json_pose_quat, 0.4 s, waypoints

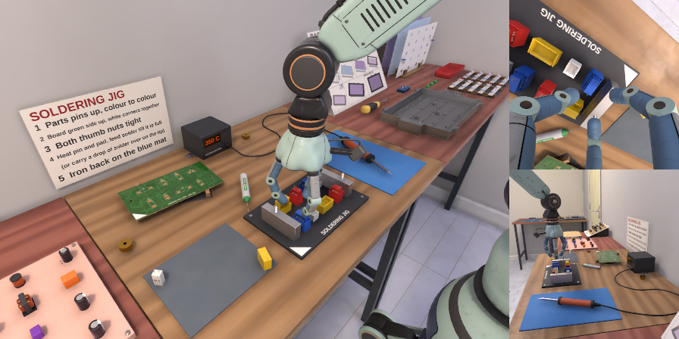R 312 102 901, 1 1 -100, 2 100 1, 41, tips 0 -28 147, 25 14 147, -24 14 147. Base. Camera 81 491 1269, 55 -62 -56, -76 -65 -2
{"arm": {"position": [0.312, 0.102, 0.901], "rotation": [0.007, 0.009, 1.000, 0.003], "gripper": 0.041, "thumb": [0.000, -0.028, 0.147], "index": [0.025, 0.014, 0.147], "middle": [-0.024, 0.014, 0.147]}, "base": [0.000, 0.000, 0.000]}

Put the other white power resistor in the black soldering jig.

{"arm": {"position": [0.379, 0.252, 0.911], "rotation": [0.001, -0.162, 0.987, 0.004]}}
